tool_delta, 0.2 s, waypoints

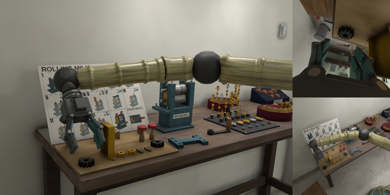R -162 331 833, 39 71 -59, 83 0 55, 72. Base. Camera 400, 1 22 98, 100 -4 0

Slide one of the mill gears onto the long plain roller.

R523500522500500500486 B500500500
